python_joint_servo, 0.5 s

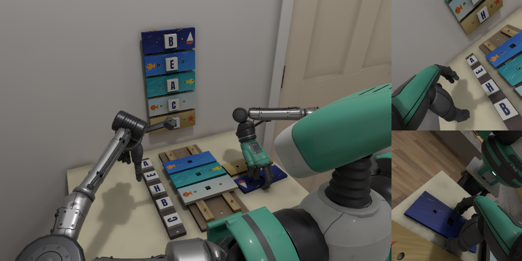R joints 103 27 -98 85 126 -107 -124, 417 -91 961, -1 0 -100, -100 -7 1, 66, tips 15 5 124, 23 86 125, 7 88 125, -10 40 66, -22 39 60. L joints 139 79 -113 119 82 -74 42, 482 302 1084, -1 0 -100, -100 0 1, 73, tips 15 -3 124, 24 -90 125, 6 -91 125, -10 -40 66, -21 -39 59. Torso joints 243. Base. Camera -214 417 1617, 79 -35 -51, -41 -91 0
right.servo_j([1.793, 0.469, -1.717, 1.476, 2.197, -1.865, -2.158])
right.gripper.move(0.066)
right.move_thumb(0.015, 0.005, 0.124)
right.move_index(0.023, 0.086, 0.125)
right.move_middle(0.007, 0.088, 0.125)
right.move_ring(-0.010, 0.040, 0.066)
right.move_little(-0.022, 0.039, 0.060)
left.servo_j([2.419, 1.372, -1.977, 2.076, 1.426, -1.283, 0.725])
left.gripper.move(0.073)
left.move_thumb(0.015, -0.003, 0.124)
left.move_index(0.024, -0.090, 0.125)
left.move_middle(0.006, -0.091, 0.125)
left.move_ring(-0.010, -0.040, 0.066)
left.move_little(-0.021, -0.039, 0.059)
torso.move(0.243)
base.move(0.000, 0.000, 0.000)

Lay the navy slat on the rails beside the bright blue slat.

right.servo_j([1.794, 0.468, -1.715, 1.475, 2.198, -1.868, -2.157])
right.gripper.move(0.047)
right.move_thumb(0.015, 0.016, 0.124)
right.move_index(0.024, 0.079, 0.125)
right.move_middle(0.007, 0.080, 0.125)
right.move_ring(-0.010, 0.041, 0.065)
right.move_little(-0.021, 0.040, 0.059)
left.servo_j([2.419, 1.370, -1.977, 2.075, 1.426, -1.282, 0.725])
left.move_thumb(0.015, -0.002, 0.124)
left.move_ring(-0.010, -0.040, 0.065)
left.move_little(-0.021, -0.039, 0.060)
